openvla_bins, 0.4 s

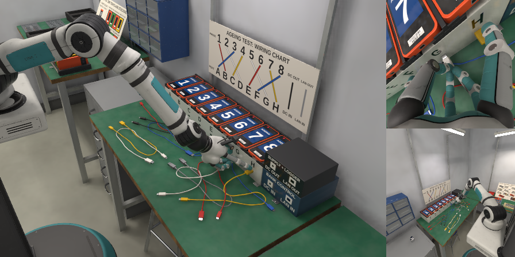R 129 115 1277, 59 40 70, -62 78 8, 2, tips 0 -6 143, 89 -29 145, 7 7 145, -7 8 145, -89 -29 145. Base. Camera 861, -1 -82 -57

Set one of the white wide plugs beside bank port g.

126 124 127 142 139 107 0 128 128 128 128 128 128 128 128 128 128 128 128 128 128 128 128 128 128
